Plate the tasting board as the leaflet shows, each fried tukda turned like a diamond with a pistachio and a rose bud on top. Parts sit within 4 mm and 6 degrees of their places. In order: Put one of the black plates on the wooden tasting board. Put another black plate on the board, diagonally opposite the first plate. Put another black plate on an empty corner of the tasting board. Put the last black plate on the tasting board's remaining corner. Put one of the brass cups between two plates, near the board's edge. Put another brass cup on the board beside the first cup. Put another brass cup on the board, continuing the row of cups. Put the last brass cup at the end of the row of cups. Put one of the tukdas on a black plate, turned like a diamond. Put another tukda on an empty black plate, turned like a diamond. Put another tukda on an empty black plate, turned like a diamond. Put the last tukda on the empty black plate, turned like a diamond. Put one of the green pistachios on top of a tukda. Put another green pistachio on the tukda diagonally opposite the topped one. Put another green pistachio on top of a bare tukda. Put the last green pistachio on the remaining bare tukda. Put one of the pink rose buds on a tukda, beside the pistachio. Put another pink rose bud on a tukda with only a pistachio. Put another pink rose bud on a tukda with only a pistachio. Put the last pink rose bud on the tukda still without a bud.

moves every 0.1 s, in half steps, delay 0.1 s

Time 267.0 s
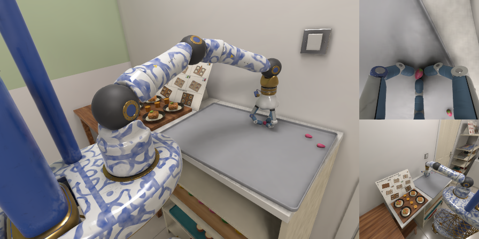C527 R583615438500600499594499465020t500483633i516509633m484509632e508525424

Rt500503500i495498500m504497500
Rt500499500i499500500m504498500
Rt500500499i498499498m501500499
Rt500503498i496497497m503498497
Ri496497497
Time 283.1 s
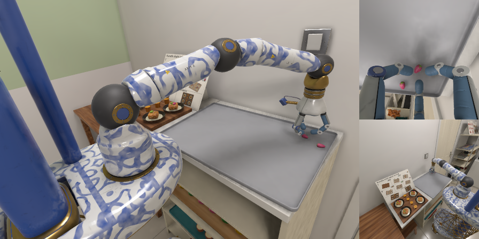C527 R608609408501600500595499530028t500478632i519511632m481511633e529528398

R500500500498518501500
R500498500500506500500
hold
R500500500500500500500
hold
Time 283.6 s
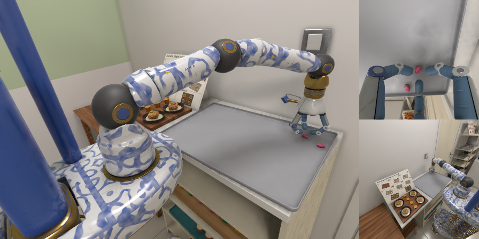C527 R608609408500600500598500519028t500478632i519511632m481511633e530528398

hold
R501508494500498500500
R500518490
R501522492
R500518497
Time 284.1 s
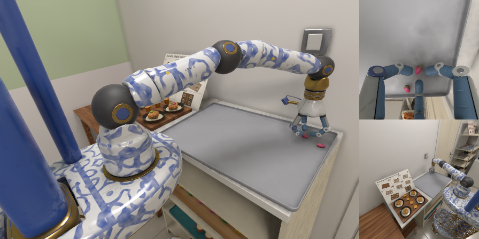C527 R608612407500600500598500519028t500478632i519511632m481511633e530530398

R500514500
R500512500e499512506
hold
hold
hold
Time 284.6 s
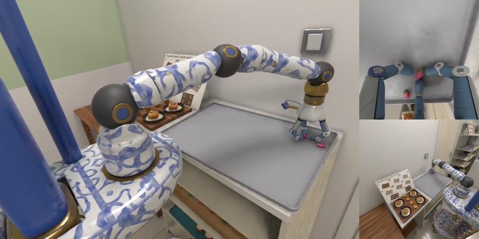C527 R609615407500600500598500519028t500478632i519511632m481511633e530532398

Rt500503500i498499500m503498500
Rt500506500i496498500m505497500
hold
Rt500504500i496497500m505497499
Rt500503500i496497500m505497499
Rt500503500i496497500
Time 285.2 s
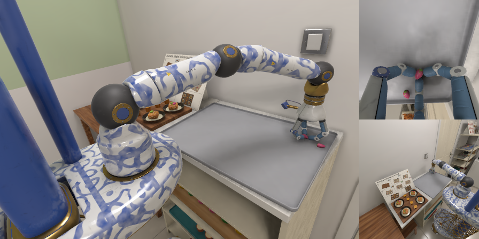C527 R609615407500600500598500519016t500484632i515509633m487508633e530532398

Rt500499500i499500500m501500500
Rt500501498i497498497m503498497
Rt500502498i496498497
Rt500504498i496497497m504497498
Rm503498499
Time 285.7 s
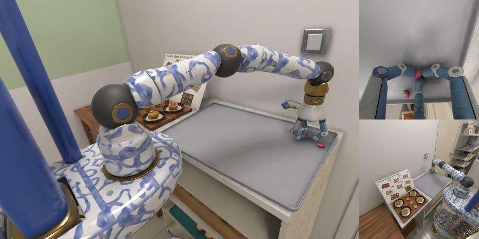C527 R609615407500600500598500519013t500484632i512508632m489507631e530532398

hold
hold
R500496500
R500492500
R500486500
